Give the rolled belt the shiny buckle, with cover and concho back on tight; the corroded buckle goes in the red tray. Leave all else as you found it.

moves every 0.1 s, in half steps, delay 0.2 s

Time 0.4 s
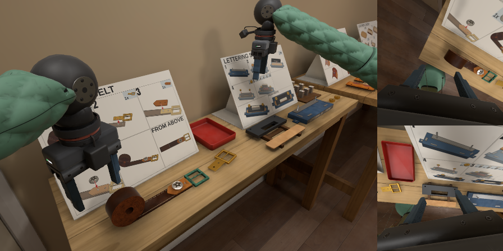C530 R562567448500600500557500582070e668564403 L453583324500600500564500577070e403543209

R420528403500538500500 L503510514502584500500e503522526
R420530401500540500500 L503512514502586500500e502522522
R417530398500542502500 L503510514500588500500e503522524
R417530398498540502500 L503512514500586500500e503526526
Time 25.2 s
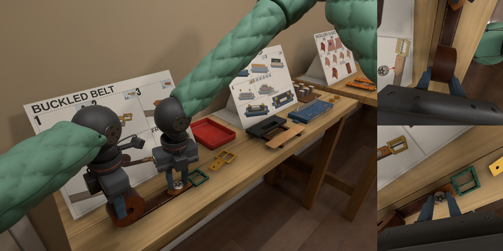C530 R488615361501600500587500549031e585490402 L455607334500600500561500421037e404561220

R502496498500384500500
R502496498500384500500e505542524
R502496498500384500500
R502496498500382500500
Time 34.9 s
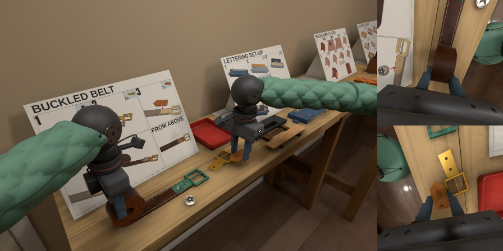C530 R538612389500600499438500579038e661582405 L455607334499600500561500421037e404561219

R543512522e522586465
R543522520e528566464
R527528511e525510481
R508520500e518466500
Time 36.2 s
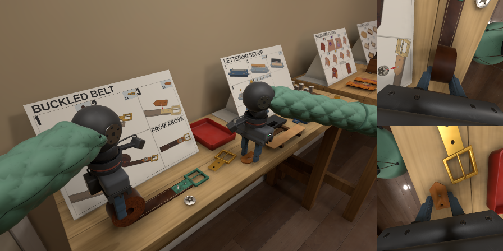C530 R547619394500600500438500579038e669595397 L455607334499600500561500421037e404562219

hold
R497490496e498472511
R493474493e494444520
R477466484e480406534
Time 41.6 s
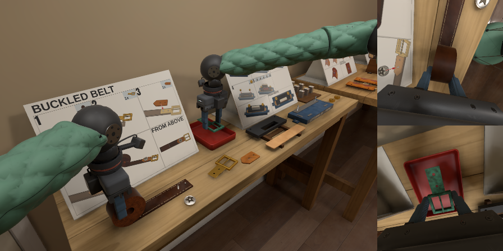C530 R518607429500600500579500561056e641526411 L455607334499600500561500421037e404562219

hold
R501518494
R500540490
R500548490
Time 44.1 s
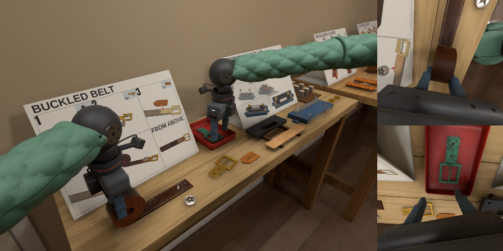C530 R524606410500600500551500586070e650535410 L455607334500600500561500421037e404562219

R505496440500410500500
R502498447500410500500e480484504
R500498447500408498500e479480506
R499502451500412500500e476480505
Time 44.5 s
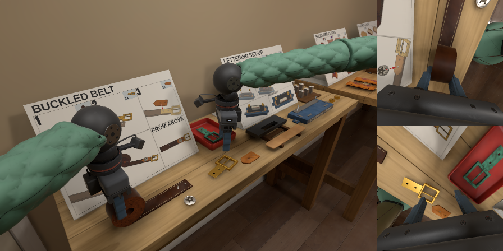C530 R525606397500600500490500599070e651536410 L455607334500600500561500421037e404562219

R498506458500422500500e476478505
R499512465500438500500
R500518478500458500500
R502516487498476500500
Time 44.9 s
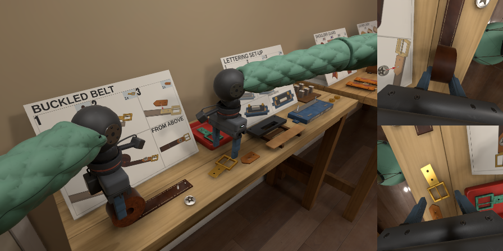C530 R525608387500600501432500573070e647533411 L455607334500600500561500421037e404562219

R503508493
hold
hold
hold
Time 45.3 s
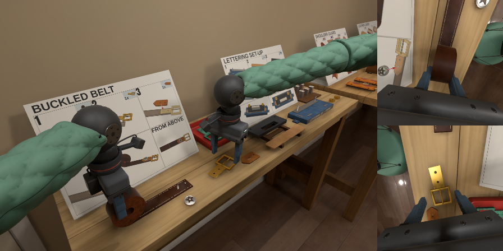C530 R525611386500600500424500566070e647533411 L455607334500600500561500421037e404562219

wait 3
R500514498
R499532496
R499536496
R500526498
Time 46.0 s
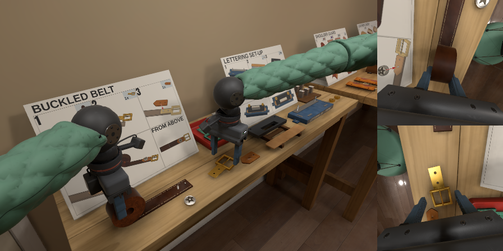C530 R525614386500600500425500566070e645533411 L455607334500600500561500421037e404562219

R502512498
R502504498
hold
hold
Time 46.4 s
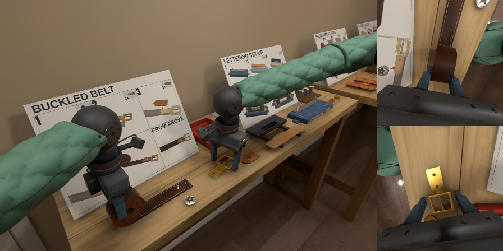C530 R525619385500600500425500566070e644533412 L455607334500600500561500421037e404562219

R502496498502502500460
R502496498502502500460
R502496498500500500460
R502498498500500500460
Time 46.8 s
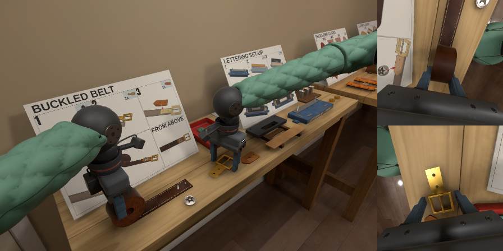C530 R525619386500600500425500566064e644532412 L455607334500600500561500421037e404562219

R502498498500500500490
R502498498500500500490
R502498498500500500490
hold
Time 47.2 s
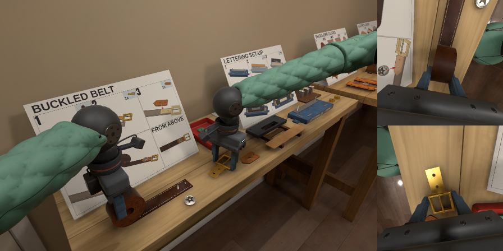C530 R525619386500600500425500566056e644532412 L455607334500600500561500421037e404562219

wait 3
R499478496
R495458493
R480452483500504500500
R462458473500508500500
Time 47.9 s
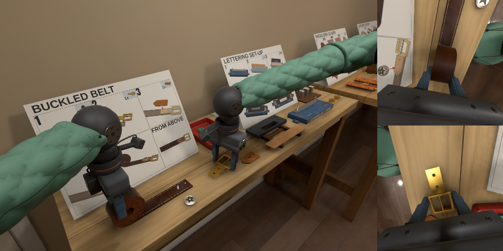C530 R524618385500600500425500566056e644532412 L455607334500600500561500421037e404562219

R436472455500514500500e395406504
R416486445500518500500
R411498440500518500500
R420502446500516502500
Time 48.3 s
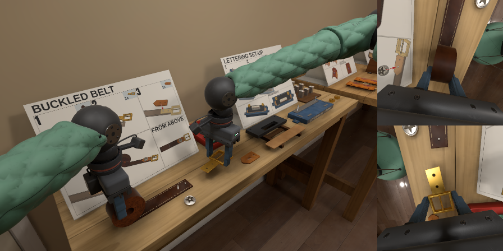C530 R515610379501600500430500572056e626513411 L455607334500600500561500421037e404562219

R446510462498512502500
R471516477498508502500
R488512488
hold
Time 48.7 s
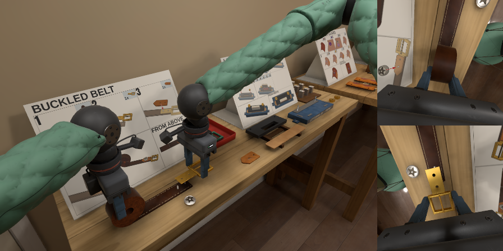C530 R501612370501600500437500578056e609503410 L455607334500600500561500421037e404562220

hold
hold
hold
hold
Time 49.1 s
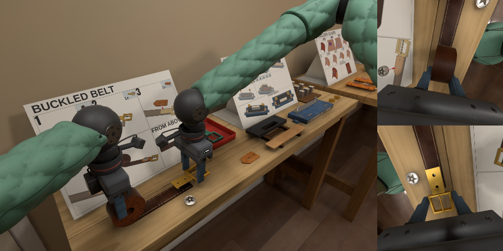C530 R499614369500600500439500579056e605503410 L455607334499600500561500421037e404562220

hold
R502498498
R502502500
R502504500
R500506498
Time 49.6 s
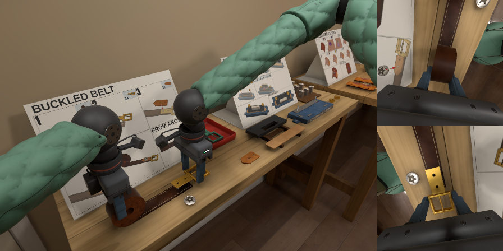C530 R499614369500600500439500579056e605503410 L455607334500600500561500421037e404562219

R500504498
R502502498
R502500498
R502500498
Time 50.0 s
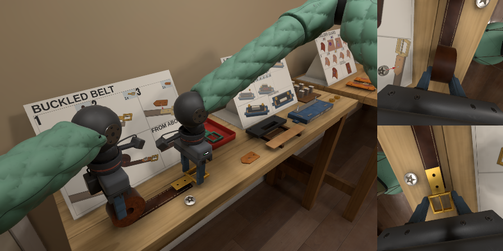C530 R499616369500600500439500579056e604503410 L455607334500600500561500421037e404562219

R502502498
R502504498
R502506498
R502506498
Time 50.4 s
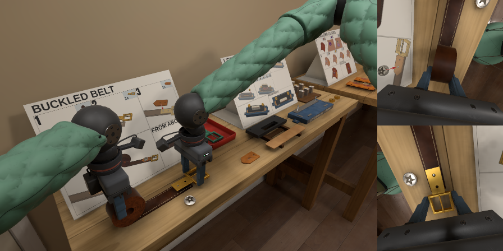C530 R499617369500600500439500579056e604504410 L455607334500600500561500421037e404562219

R502504498
R500502498
hold
hold
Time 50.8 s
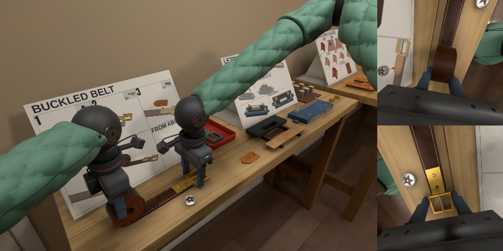C530 R499619369500600500439500579056e603504411 L455607334500600500561500421037e404562220

L502498498
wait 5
R502496498500500500514
hold
hold
hold
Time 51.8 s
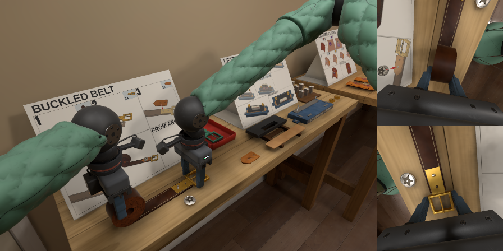C530 R499619369500600500439500579064e603504411 L455607334499600500561500421037e404562220

R501490496
R501474496
R506462501
R520462508
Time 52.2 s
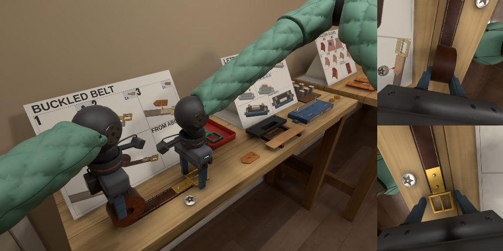C530 R499618369500600500439500579070e603504411 L455607334499600500561500421037e404562220

R543472520500500500480
R570482533
R588488544
R595494547
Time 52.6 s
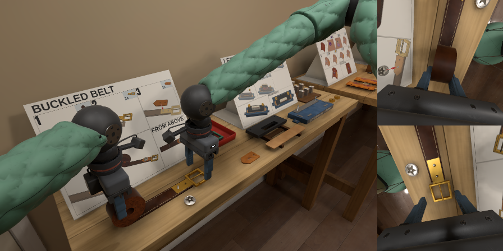C530 R507611373500600500439500579057e618508411 L455607334499600500561500421037e404562220

R590496544e622606501
R574498535
R556498526
R543496520
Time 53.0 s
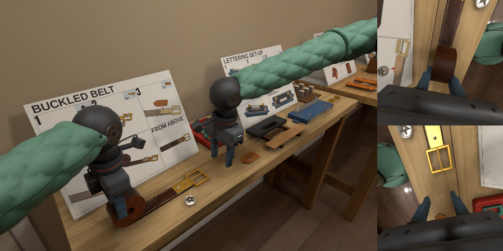C530 R525611383499600499439500579050e646530410 L455607334499600500561500421037e404562219

R540496519
R543498520
R543500520
R545500520e533648481
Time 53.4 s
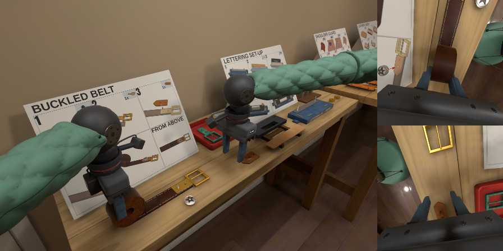C530 R532611386500600499438500579050e655545409 L455607334500600500561500421037e404562219

R544498518e528610476
R547498519e527578472
R542494518e528560474
R540498517e522550475
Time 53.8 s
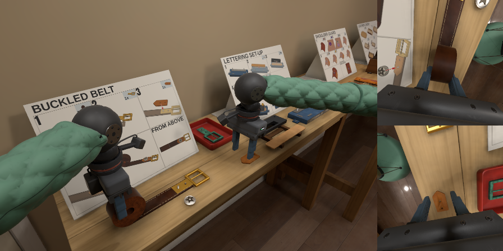C530 R541611391500600499439500579050e663578405 L455607334499600500561500421037e404562219

R527498511
hold
R504496499
hold
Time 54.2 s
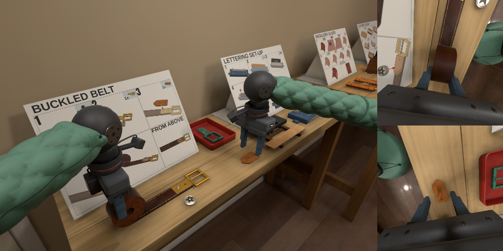C530 R547611394500600499439500579050e668591399 L455607334499600500561500421037e404562219

hold
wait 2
R502516498502496500500e504484501
R502534498e512476500
R502536498500498500500e510484498
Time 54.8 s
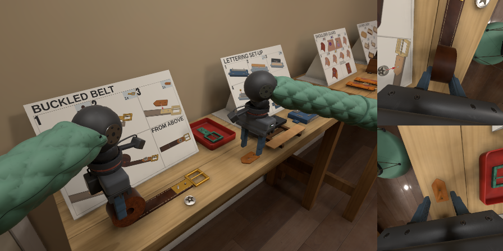C530 R547611394500600500438500579050e668591399 L455607334499600500561500421037e404562219

R502526498e506492499
R500512498
R502506498
hold
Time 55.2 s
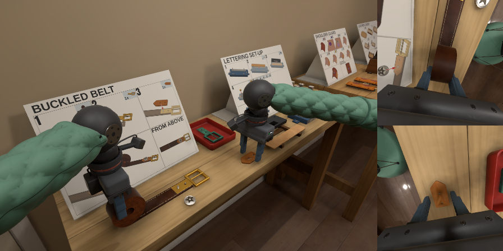C530 R548618394500600500437500578050e670590398 L455607334499600500561500421037e404562219

hold
hold
R500496498500498500460
R500496498500498500460
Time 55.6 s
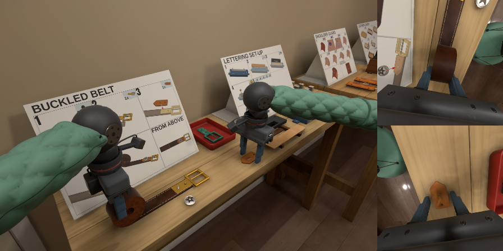C530 R548619394500600500437500578050e670590398 L455607334499600500561500421037e404562219

R502496498500500500460
R502498498500500500463
hold
hold
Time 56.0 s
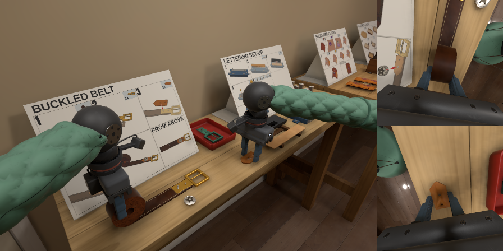C530 R548619394500600500437500577038e670590398 L455607334499600500561500421037e404562219

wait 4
R497478494
R490462492
R467456478
R444464466
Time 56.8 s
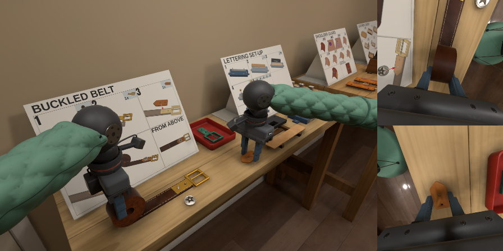C530 R547617394500600500436500577038e670589398 L455607334499600500561500421037e404562219

R433476460500502500500
R435488460500502502500
R437492461e426346531
R435492460
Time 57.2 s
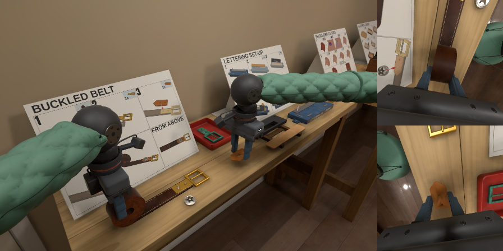C530 R534611387501600500437500578038e658557409 L455607334500600500561500421037e404562219

R427496457
R419496452
R412496446
R403496443498502502500e352400504
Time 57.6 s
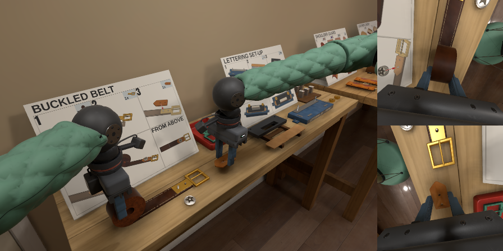C530 R520611379501600501437500578038e637527413 L455607334499600500561500421037e404562219

R397498441e341416498
R396500439e342434494
R410502444e359452489
R435504460e398476491
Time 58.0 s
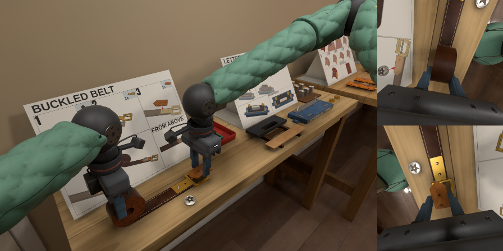C530 R499611367501600500438500578038e607508412 L455607334500600500561500421037e404562220

R461504475e434492495
R483502487e463500499
Re484504501
hold
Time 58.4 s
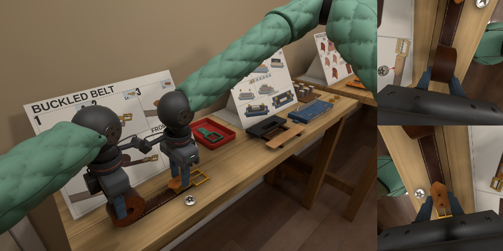C530 R490612362500600500438500578038e594503410 L455607334499600500561500421037e404562220

hold
hold
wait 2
R500498498
R500500498
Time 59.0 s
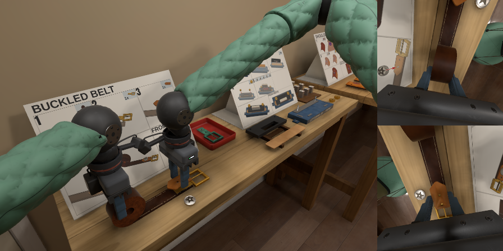C530 R490612361500600500438500578038e593503410 L455607334500600500562500421037e404562220

R502504498
R502506498
R502506498500502500500
R500504498
R502504498
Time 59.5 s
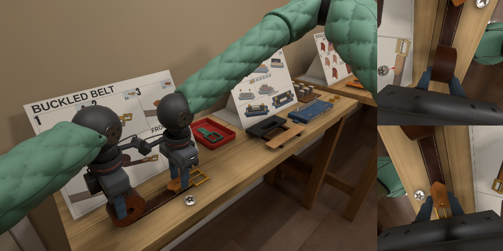C530 R490613362500600500438500578038e593504411 L455607334499600500562500421037e404562220

R502502498
R502500498
R500500498
R500502498
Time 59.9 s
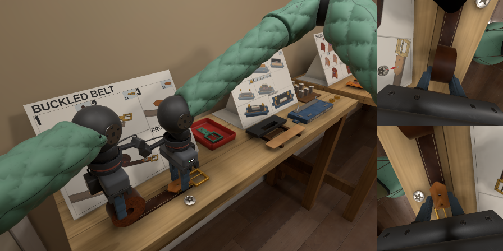C530 R490615362500600500439500579038e592504411 L455607334499600500561500421037e404562220

R500502498
R502504498
R502504498
R502504498
